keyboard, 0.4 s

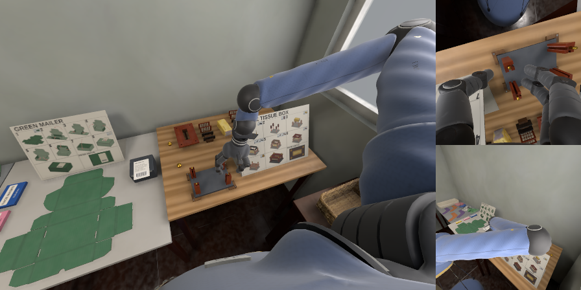R 54 639 421, -14 99 -5, -99 -14 0, 59, tips 0 -42 176, 15 41 178, -15 39 178. Base. Head -19 48. Camera 1588, 0 75 67, 100 0 0

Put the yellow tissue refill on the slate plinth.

> r18
